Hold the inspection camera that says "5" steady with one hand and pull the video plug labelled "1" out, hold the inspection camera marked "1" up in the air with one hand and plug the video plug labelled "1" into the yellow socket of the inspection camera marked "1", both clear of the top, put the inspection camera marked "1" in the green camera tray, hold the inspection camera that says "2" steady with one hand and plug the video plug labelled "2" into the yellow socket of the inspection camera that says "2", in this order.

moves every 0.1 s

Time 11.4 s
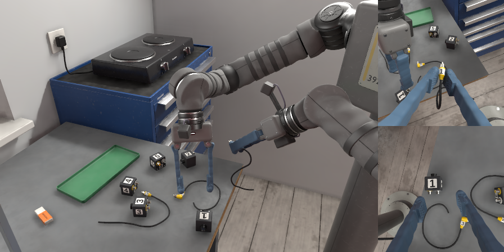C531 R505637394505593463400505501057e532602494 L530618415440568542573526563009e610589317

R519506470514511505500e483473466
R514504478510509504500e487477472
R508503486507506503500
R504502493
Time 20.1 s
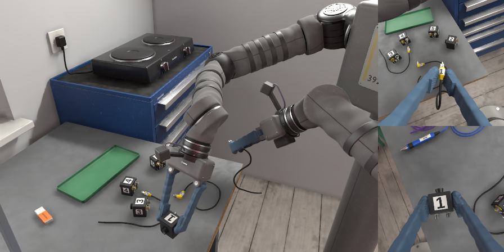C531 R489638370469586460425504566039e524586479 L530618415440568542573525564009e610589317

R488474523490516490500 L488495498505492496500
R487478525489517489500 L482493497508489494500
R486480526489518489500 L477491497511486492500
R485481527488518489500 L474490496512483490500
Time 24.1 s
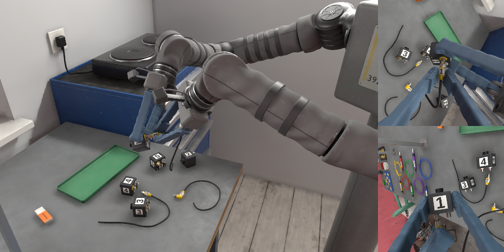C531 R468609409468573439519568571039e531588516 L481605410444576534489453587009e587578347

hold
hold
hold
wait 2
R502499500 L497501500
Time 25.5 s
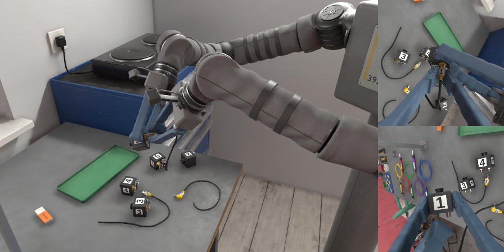C531 R469609410466573440520568571039e532588516 L478606410445576535489452587009e585577350

R509498498 L493503498
R507498498499498499500 L495502498
R505499498 L498502498
R502500498 L500501498
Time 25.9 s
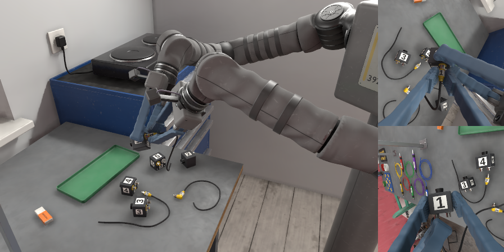C531 R469609409467573440520568571039e532588516 L478606410445576534489452587009e585577350

R500500499 L502501499
R498501500 L503500500
R497500500 L504500500
hold
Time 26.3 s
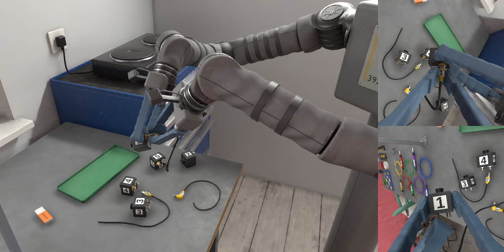C531 R469609409468572439519568571039e532588516 L478606409444576534489453587009e586577349

R496500501
hold
hold
L503499501500500499516
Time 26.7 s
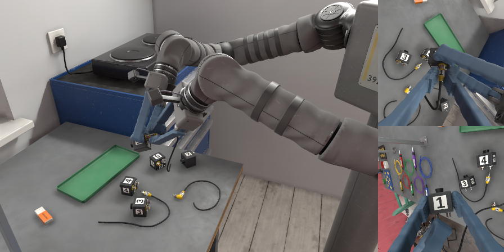C531 R469609409468572439519568571039e531588516 L478606409444575534489453587009e586577349

hold
hold
hold
hold
hold
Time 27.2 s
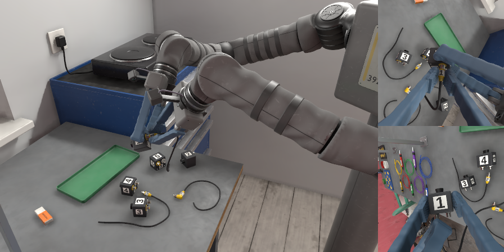C531 R469609409468572439519568571039e531588516 L478606409444576534489453587010e586577349

hold
hold
hold
R500500500 L501498499
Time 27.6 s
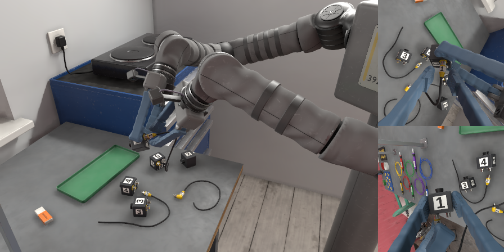C531 R468609409468572439519568571039e531588516 L479605410444576534489453587025e586577349

L503495497
R498501501501500501500 L506487493
R496503503502499502500 L510479490
R490507507505496503500 L512478488499501502500
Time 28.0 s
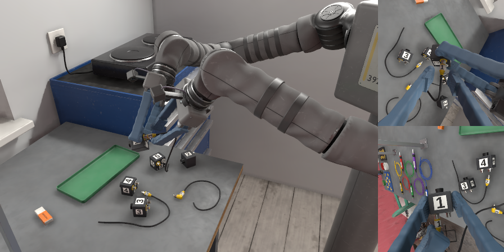C531 R468609409467573440518568571039e531588516 L480602408444576534489453587025e586576346

R483513513508493505500 L511483489497503504500
R475518518512489508500 L506500493494506507500
R469523523515487510500 L499519498491509510497
R466525525517486512500 L493537504489511513500
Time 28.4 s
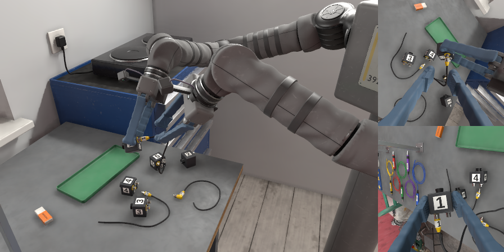C531 R462613413468576443509562578039e530586515 L483599405442574533494456590025e589576341

R464526526517485512500 L489548507487512515500
R464526526518485512500 L487554509486513516500e510540509
R463526527518485512500 L487556511486513517500e511541511
R463526527518485512500 L487557511486513517500
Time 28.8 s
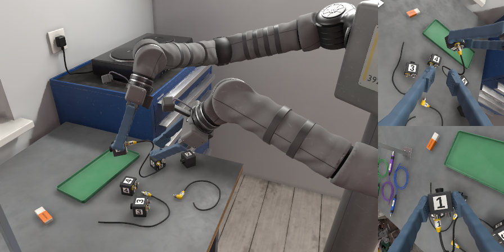C531 R450623423467582454486543589039e528583513 L479616408434568531515471595022e591587343

R463526527518485513500 L487557511486513517500
R464526527518485513500 L487555511486513517500
R463526527518485513500 L488552511487512516500
R464525526517485512500 L490543509489510514500
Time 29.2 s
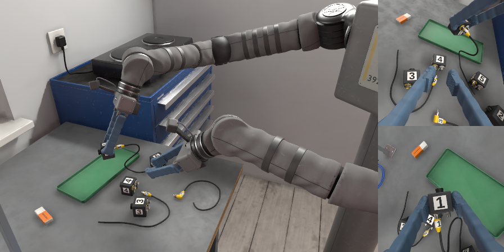C531 R438631431462586465466522591039e526581509 L474634411426560532532490594022e594598348

R466523524516486511500 L493532506492508510500
R472519520514489509500 L496520504495505507500
R479514516511492507500
R487508509507495505500 L499505501
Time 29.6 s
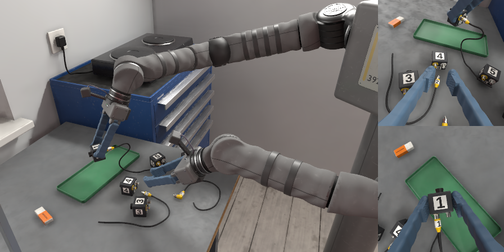C531 R430637438458587472453506588039e525581504 L473641413423555533539499592022e596602351

hold
hold
R499501501
hold
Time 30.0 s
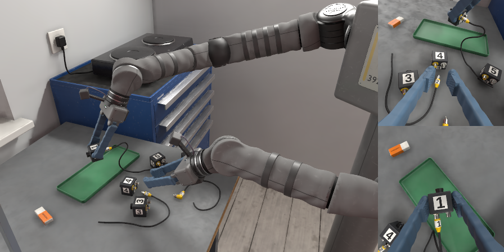C531 R427639439456586475450500587039e524581503 L473642413423555533539500592022e596602351

hold
R501506500 L498504500
R502512500 L496509501
R503523499 L493518502
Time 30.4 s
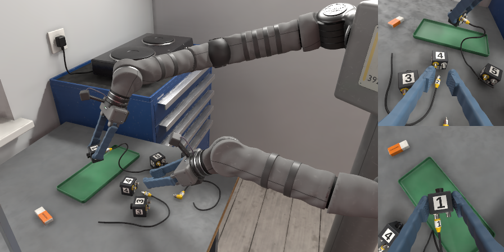C531 R427640439456586475450500587039e525581503 L472643413423555533539500592022e596602352

R503530499 L491525502
R503531499 L491528503
R502528500500500499500 L491527502
R501519501 L493522502
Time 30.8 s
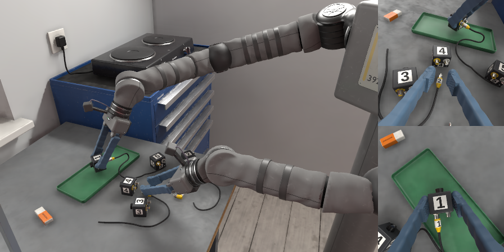C531 R428649439457586475450500587039e526585502 L469651414423555533539500592022e595603358

R501512500 L495517502500500500500
R501507500 L497512502
L498508501
hold
